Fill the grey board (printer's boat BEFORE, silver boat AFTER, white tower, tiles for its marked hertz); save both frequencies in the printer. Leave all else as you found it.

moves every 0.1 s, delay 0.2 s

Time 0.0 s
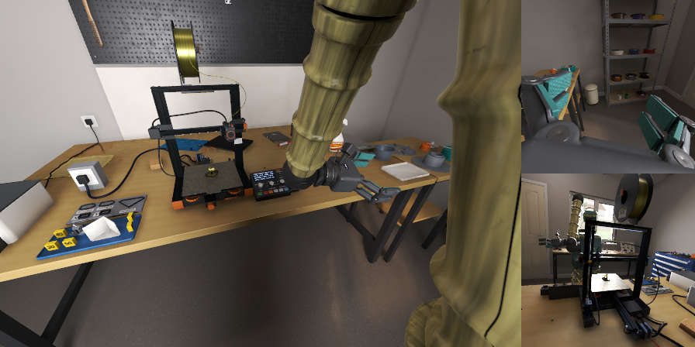C531 R582566355599513510506529405112e526457284

hold
R500498500
R500493500e500494500
R500487499e500487501
R499481499e500481501
R499477500e500479498
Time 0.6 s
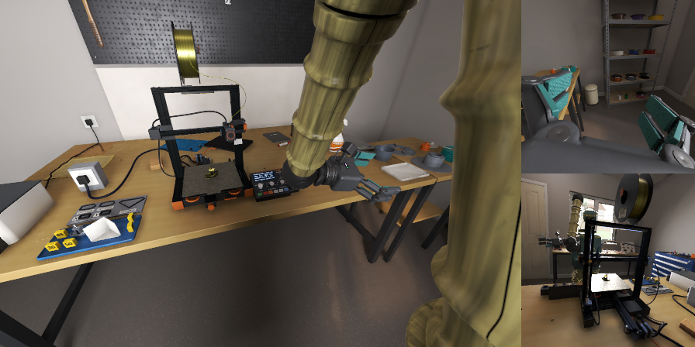C531 R582565355599513510506529405112e526457284

R500474500e500478495
R500476499e500478497
R500477499e500478499
R500478500e500478500
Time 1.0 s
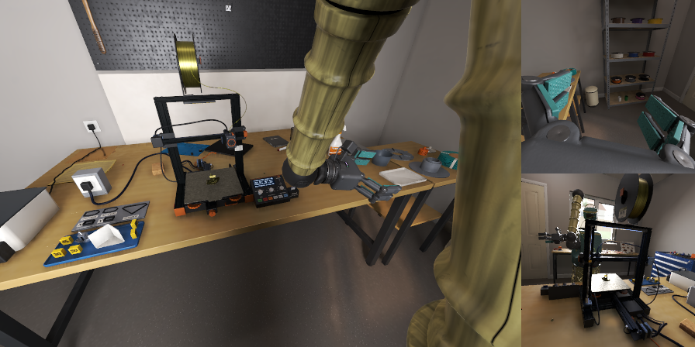C531 R582564355599513510506530405112e526457283

R500478500e500479500
R500479500e500479500
R499480500e500480502
R499480500e500480502
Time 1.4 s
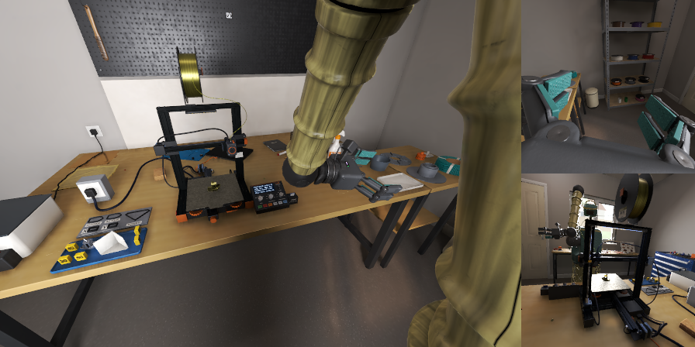C531 R582564355599513510506529405112e527456282

R500479500e500479500
R500479500e499480501
R500479499e499479500
R500479500e500479501
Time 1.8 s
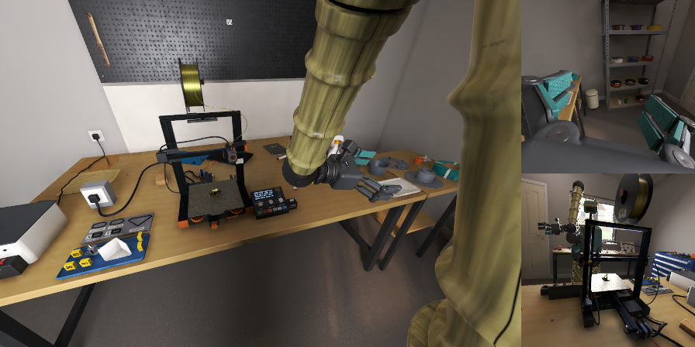C531 R582564355599513510506529405112e527456282

R500479500e500479501
R500482500e499480504
R499488499e499484507
R499495500e499491505
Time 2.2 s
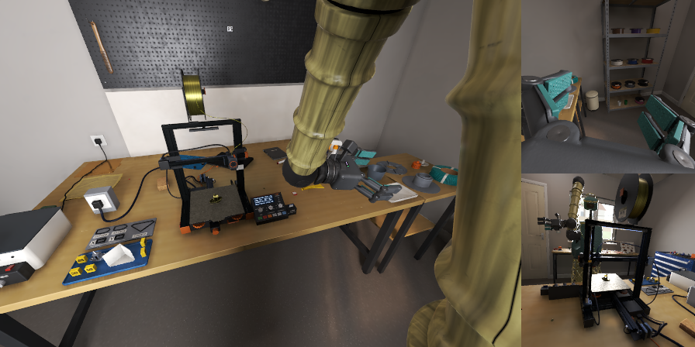C531 R582565355599513510506529405112e526457283

hold
R500499500
hold
hold
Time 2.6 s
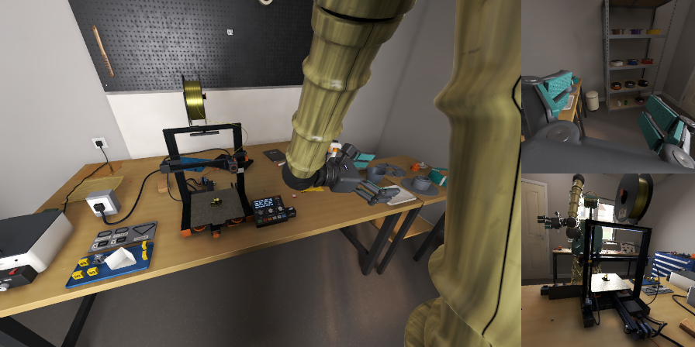C531 R582566355599513510506529405112e526457285

hold
B504500507
B511500521
R498500502 B519501539
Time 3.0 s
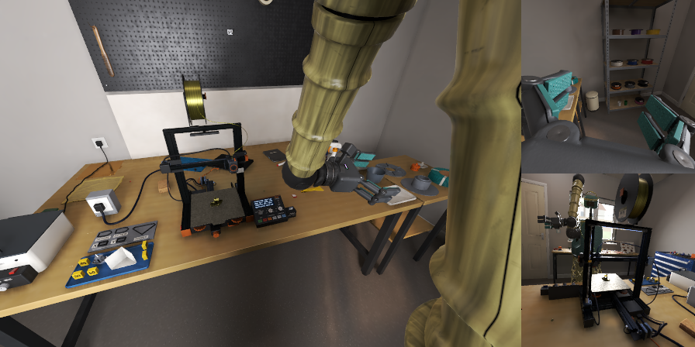C531 R582566355599513510506530405112e526457285

B526501553
R496500502 B531502561
B534502566
B533502564
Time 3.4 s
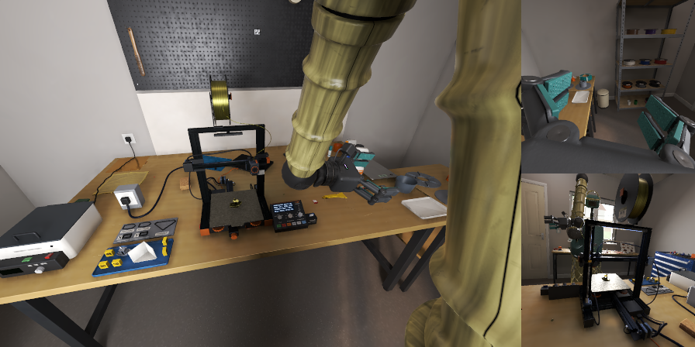C531 R582566355599513510506529405112e526457284

B529502557
B524501546
B516501530
R502499498 B507500513
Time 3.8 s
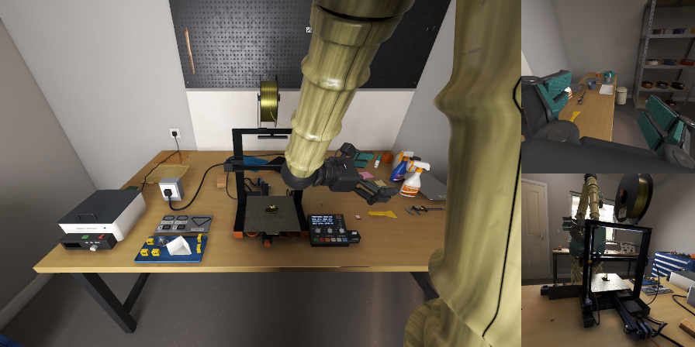C531 R581566355599513510506529405112e528457282

R503499497
R503499497
hold
hold
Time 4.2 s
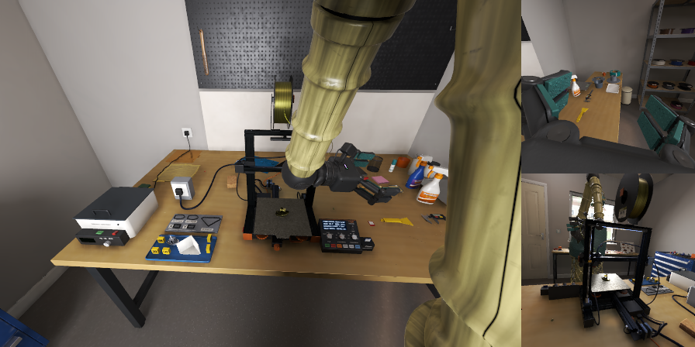C531 R582566355599513510506529405112e526457285

hold
hold
hold
R499502500500500501500
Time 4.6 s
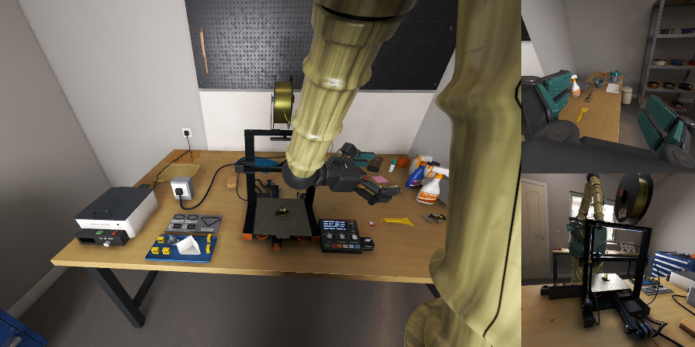C531 R582566355599513510506529405112e526457284

R498506500500500502500
R497511499501501505500
R495518499501502508500
R492524498501502510500e506501508
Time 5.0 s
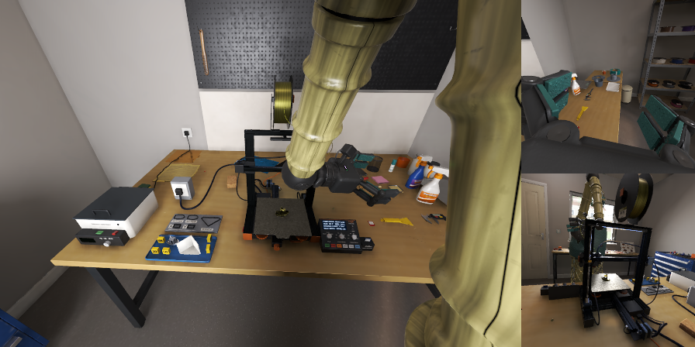C531 R581568355598515510505530405112e526457285

R489530497502502512500e507502510
R486535496502503515500e511502512
R482540495502505519500e515502513
R477544493503507521500e517502515
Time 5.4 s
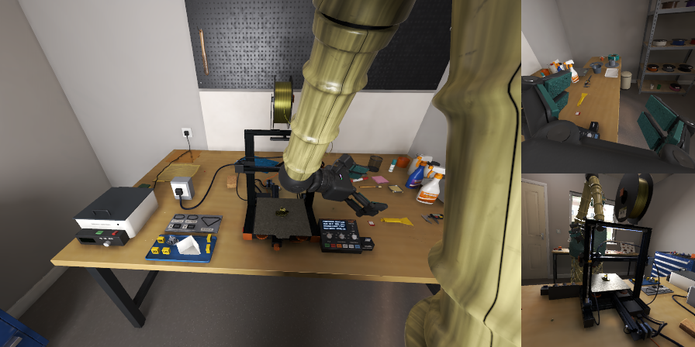C531 R577581354594533507496533406112e530458290

R471547492504508523500e519504517
R465549491504510524500e521504519
R459549489504512526500e524506520
R452549487504514528500e527506521
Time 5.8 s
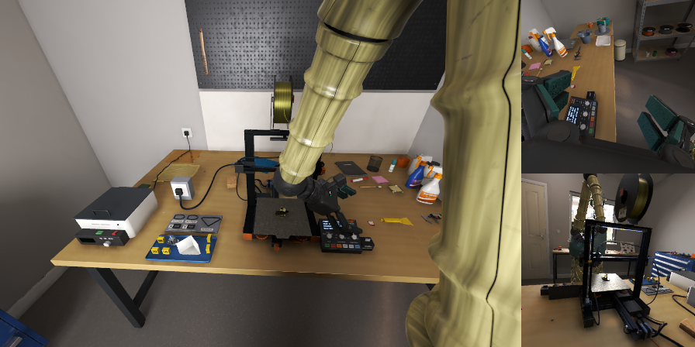C531 R565601351580560499474534410112e536460298

R444546487504517530500e529507522
R437541487504520531500e531509524
R432535489504523531500e533511524
R428529490503526531500e535513525
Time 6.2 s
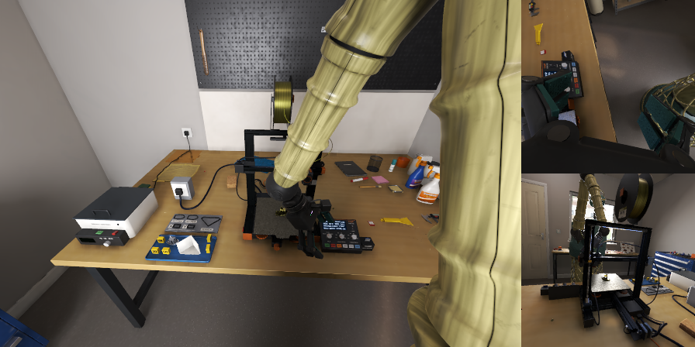C531 R542621345548587489441522422112e546463307

R424521493502529531500e536515526
R422512498501531531500e538516526
R423503503500534530500
R426495509499536529500
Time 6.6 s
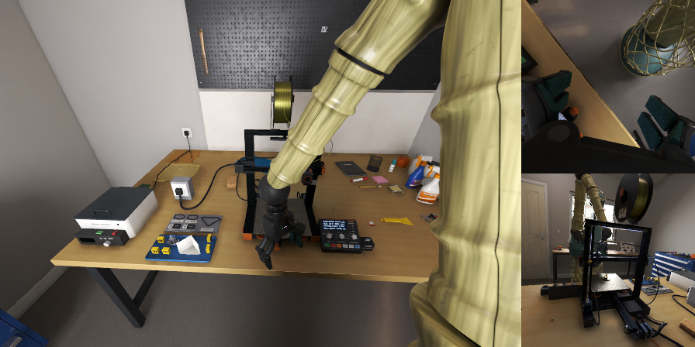C531 R510630343501599483411493454112e557469317

R431488516497538529500
R437482522495540528500
R446478528493541526500
R456475534491542524500
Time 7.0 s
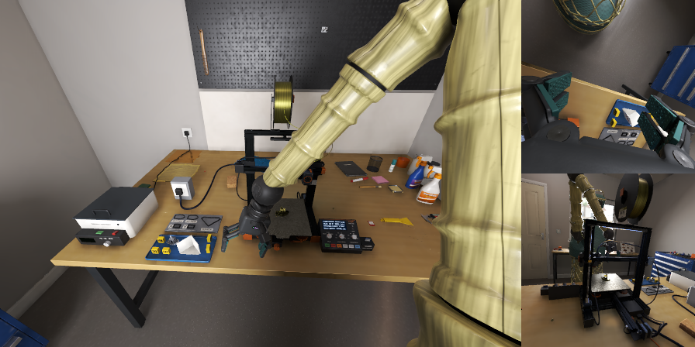C531 R483627348461592491408461500112e568475325

R467473538490543522500
R478474541489543521500e537529518
R489478542488542519500e538532519
R500482543487542517500e538534518
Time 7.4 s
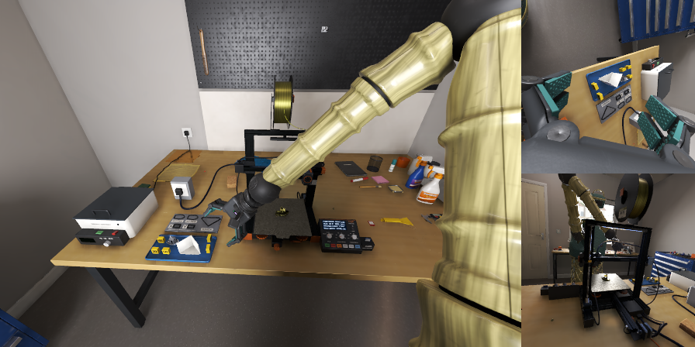C531 R466617363435575514443440556112e582485333

R509486541486541515500e537535516
R517491537485540513500e536535513
R524496532485538511500e533533511
R529500527484537510500e531532509
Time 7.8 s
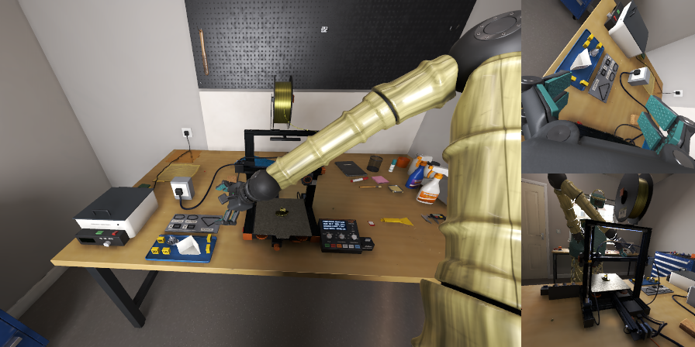C531 R468610382437565543508450586112e599501341

R532503522484535508500e529530507
R534506517485533506500e526529505
R535508511485530504500e524526503
R535510506485528503500e522523501
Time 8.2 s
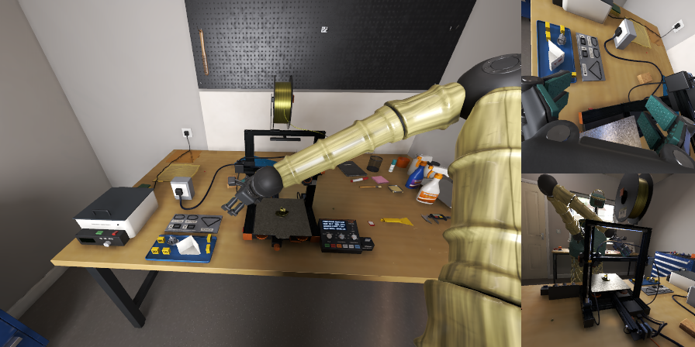C531 R482611392455570556557474578112e612514344

R534510502486526502500e519521500
R531510498487524501500e517520500
R528508495487521501500e516518499
R526508493488518500500e515515498
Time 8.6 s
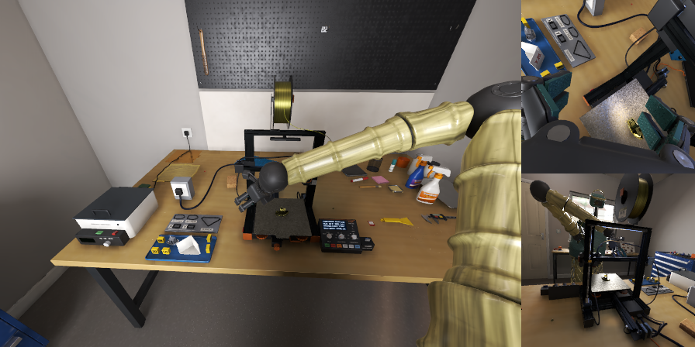C531 R496615393474580554584492554112e621524343

R523507493490516499500e512513499
R519506492491513499500e509511499
R515505493492511499500e508509499
R512503494494509499500e506507499
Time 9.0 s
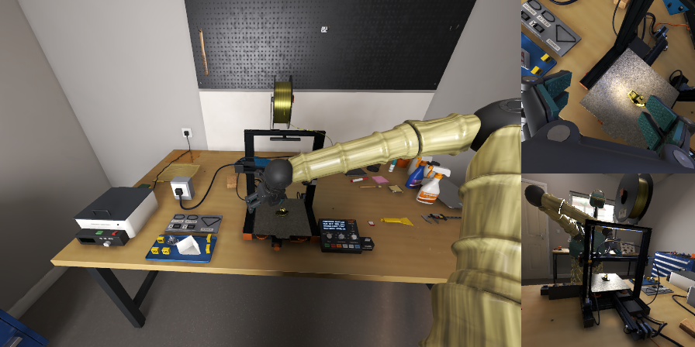C531 R507619390485588545594499533112e627530342

R510502495496506499500e505505498
R506501496497504499500e503503499
R502500498
hold
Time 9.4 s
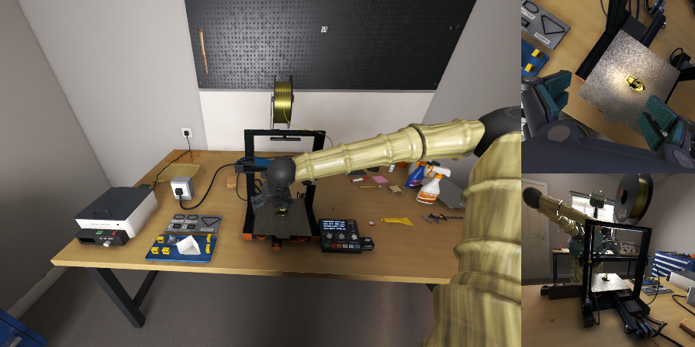C531 R511620388490591540597500523112e629533342

hold
hold
R506504507500505500460
R513508517500511500460
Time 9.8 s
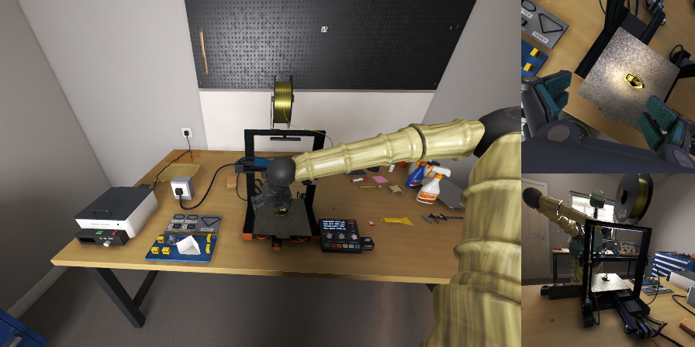C531 R511620388491591540597500523112e629533342

R520513528500517500460
R525516535500521500460
R526516535500522500466
R523515530500519500500
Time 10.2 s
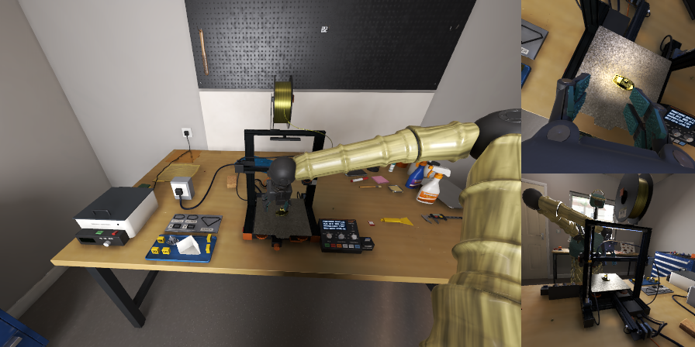C531 R519625398500592540600500500057e629535343

R515516520500513500500
R508518511500507499500
R503516504
R500511501
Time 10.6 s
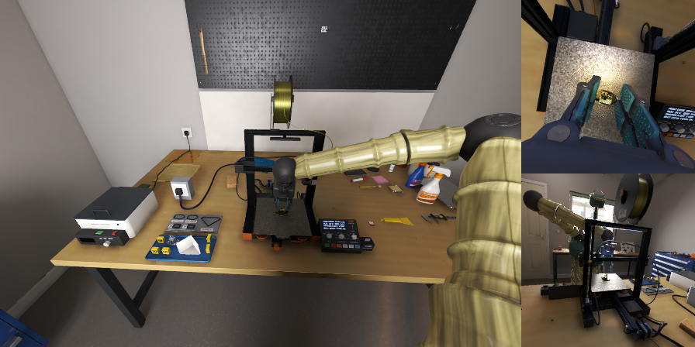C531 R526632407508592539598500479035e627537346

R499505499
hold
hold
hold
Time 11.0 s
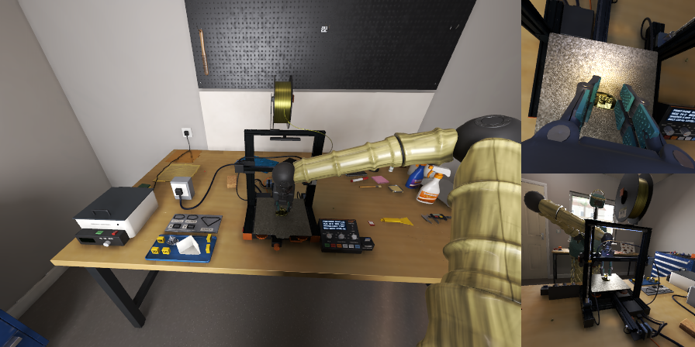C531 R527636408509592539598499479035e626538347

hold
hold
R499499500
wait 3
R500499500500500500482
hold
hold
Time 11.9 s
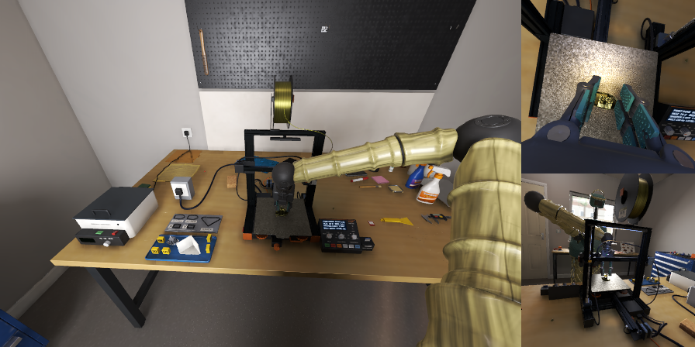C531 R527635408509592539598500479029e626538347

hold
R499495499
R498487499500500500494
R492484497
R481488495e488494507
